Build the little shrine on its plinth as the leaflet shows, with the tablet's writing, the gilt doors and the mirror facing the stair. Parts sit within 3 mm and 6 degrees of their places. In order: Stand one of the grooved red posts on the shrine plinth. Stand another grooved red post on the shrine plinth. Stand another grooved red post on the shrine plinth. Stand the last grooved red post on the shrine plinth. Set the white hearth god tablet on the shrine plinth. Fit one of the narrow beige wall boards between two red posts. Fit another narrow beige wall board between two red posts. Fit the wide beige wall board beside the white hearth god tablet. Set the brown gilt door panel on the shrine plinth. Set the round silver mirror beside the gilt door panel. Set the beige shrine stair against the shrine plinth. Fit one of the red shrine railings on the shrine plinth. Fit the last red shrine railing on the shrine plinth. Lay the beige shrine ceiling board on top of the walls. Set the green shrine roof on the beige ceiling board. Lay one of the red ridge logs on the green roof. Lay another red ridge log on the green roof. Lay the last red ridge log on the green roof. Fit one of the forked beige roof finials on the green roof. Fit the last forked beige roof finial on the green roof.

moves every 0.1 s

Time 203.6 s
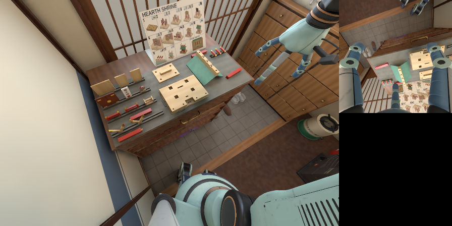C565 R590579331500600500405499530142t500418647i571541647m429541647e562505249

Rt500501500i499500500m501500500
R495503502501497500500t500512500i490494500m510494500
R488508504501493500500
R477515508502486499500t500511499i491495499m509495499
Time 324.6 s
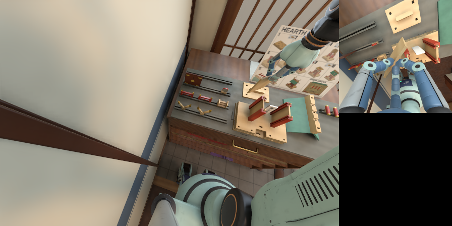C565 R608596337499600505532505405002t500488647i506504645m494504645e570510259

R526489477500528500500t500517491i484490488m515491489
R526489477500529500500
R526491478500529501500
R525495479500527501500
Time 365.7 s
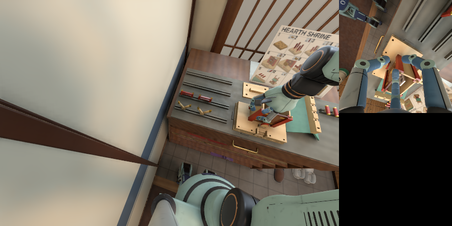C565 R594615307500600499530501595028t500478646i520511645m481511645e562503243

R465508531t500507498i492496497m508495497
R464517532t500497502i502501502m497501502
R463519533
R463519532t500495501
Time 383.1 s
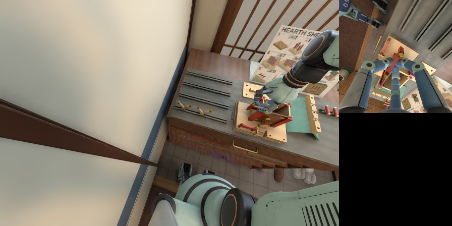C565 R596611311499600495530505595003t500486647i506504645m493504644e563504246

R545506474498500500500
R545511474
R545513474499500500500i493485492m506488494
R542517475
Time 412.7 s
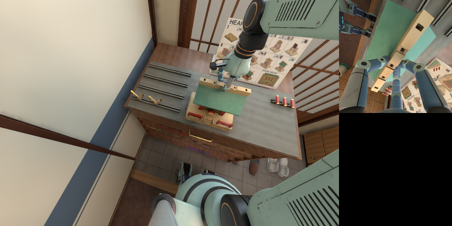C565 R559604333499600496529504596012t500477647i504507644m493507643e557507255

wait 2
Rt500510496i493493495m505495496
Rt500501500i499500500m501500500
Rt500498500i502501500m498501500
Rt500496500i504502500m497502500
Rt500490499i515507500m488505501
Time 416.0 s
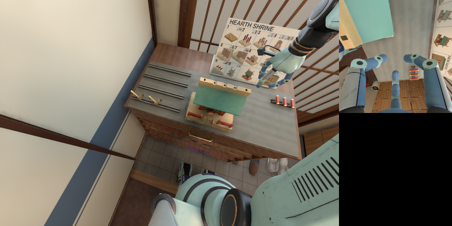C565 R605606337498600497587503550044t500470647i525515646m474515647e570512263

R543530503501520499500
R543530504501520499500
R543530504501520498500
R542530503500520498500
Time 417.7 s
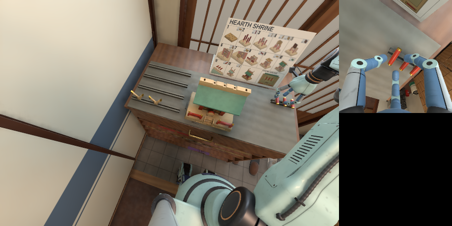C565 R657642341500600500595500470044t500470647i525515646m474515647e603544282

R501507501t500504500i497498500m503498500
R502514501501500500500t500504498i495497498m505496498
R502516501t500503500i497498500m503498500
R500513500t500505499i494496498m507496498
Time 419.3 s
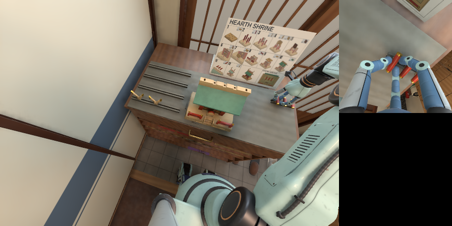C565 R657649341500600501595500470018t500482647i514509647m486509647e604548283

Rt500513494i485491491m515491491
Rt500517491i482488488m518488488
Rt500516492i485489490m515489490
Rt500516492
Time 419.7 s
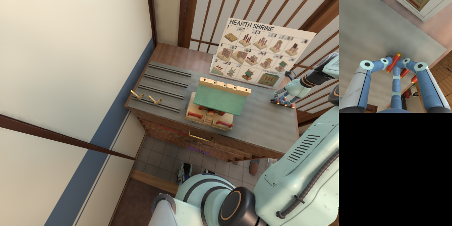C565 R657649341500600501595500470006t500484646i506506643m494506643e604548283

hold
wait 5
R500499500
R500492500
R497484500
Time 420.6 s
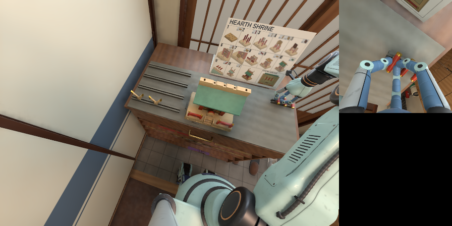C565 R657647341500600501595501470006t500484646i506506643m495506643e604547282

R484477499
R469473498499500500500
R458471498
R454472497499500501500
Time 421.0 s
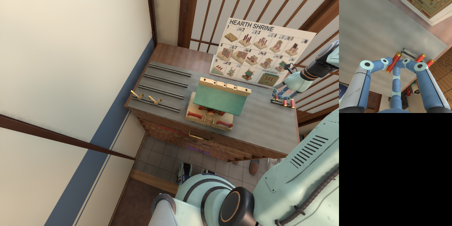C565 R643635340500600500595500470006t500484646i506506643m495506643e596536279

R453471497
R454471497498500500500
R453471497
R453471497
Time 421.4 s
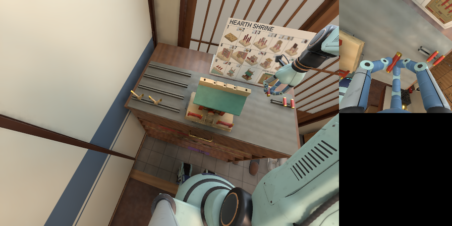C565 R622622339501600499595499470006t500484646i506506643m495506643e582523273

R453470497
R454471497499500500500
R454471497
R454471497
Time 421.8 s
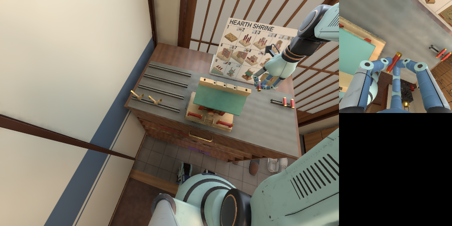C565 R602609337501600498595498470006t500484646i506506643m495506643e571514265

R453471497499500500500
R453471498
R453474498
R451476497500500500500
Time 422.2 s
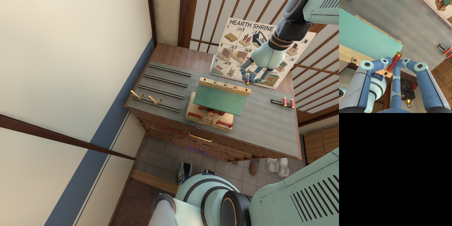C565 R581597336502600498595497470006t500484646i506506643m495506643e562508257

R449482497
R448488497500500500500
R446492498500500500500
R450495498500500500500
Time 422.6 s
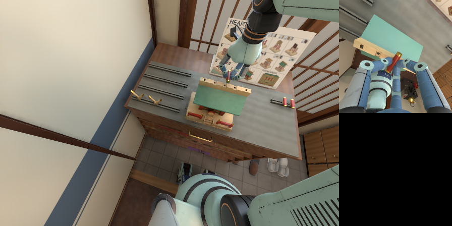C565 R561592335504600498595496470006t500484646i506506643m495506643e556505252

R464501498500500500500
R480505499
R491505500
hold
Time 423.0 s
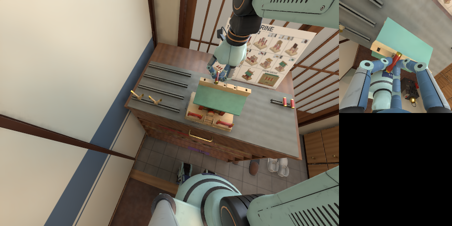C565 R550593334504600498595496470006t500484646i506506643m495506643e554505251

hold
hold
hold
R500502500501501500500
R500504500
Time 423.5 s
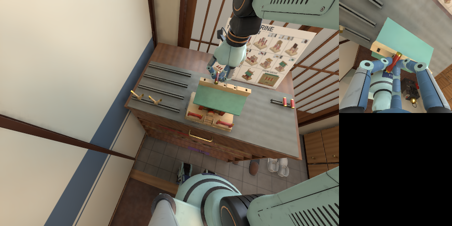C565 R550594334504600499595496469006t500484646i506506643m495506643e554505251

R500505500501501500500
R500505500
R500505500500501500500
R500505500
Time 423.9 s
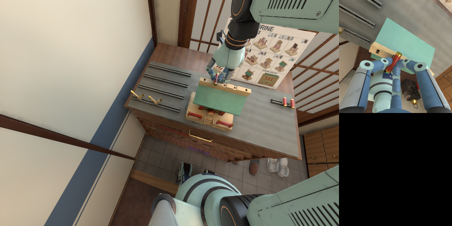C565 R550596334504600499595496468006t500484646i506506643m495506643e554505252

R500506500
R500507500
R500506500
R500505500
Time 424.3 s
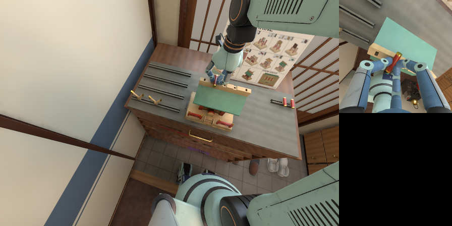C565 R550599334504600500595496468006t500484646i506507643m495506643e554506252

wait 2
Rt500514493i491492493m509491493
Rt500505497i500497498m500497498
Rt500496500i510503503m489503503
Rt500492501i514505504m485505504
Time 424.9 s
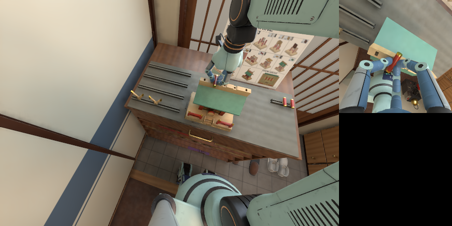C565 R550599334503600500595497468008t500484646i507507643m494507643e554506253

Rt500491501i515505504m484505504
Rt500491502i513504502m487505502
R499502501t500491503i504502501m496502501
Rt500492503m501500500
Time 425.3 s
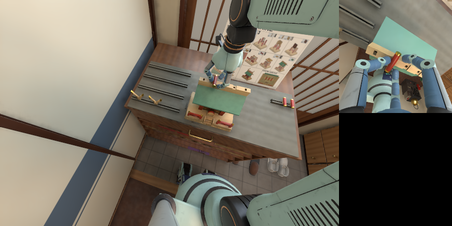C565 R550599334504600500595497468033t500479645i523512647m477513647e554506253

Rt500492503i498499500
Rt500492503
R499502500t500492503
Ri499500500
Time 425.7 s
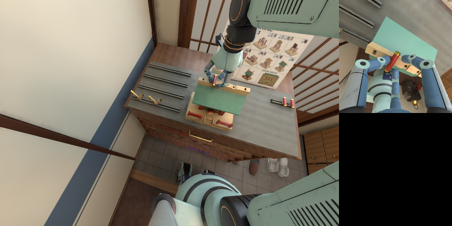C565 R550599334503600500595497468031t500478645i522512647m479512647e554506253

Rt500492503
R500502501
R500498501t500493503
R500491500
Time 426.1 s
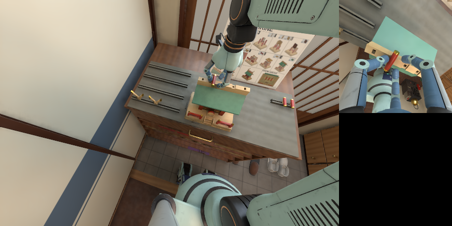C565 R550598334503600500595497468034t500472648i521512647m479512647e554506252

R510485500
R527482501499500500500t500504499
R542488501t500506498
R550498502499500501500t500506498
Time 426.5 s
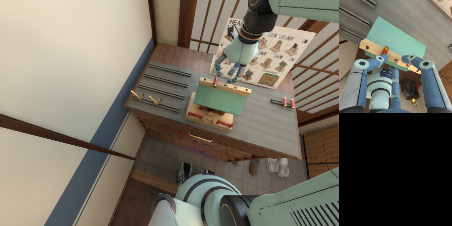C565 R558592335503600499595497468035t500472648i521512647m479512647e556505251

R552506502
R551508502
R551512501500499500500
R549519501
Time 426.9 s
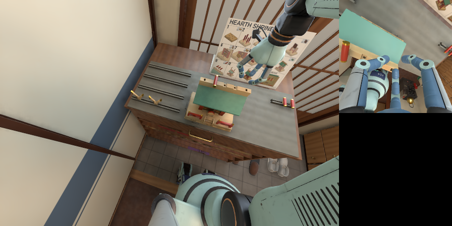C565 R583595335501600498595498468032t500476647i521512647m479512647e562507255

R548524501
R547526502500500500500
R545526502
R545526501
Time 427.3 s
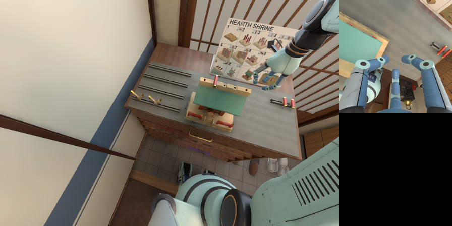C565 R604606336500600498595499469032t500476647i521512647m479512647e570512263

R546526501500500500500
R547526501
R546526502
R546526502501499499500
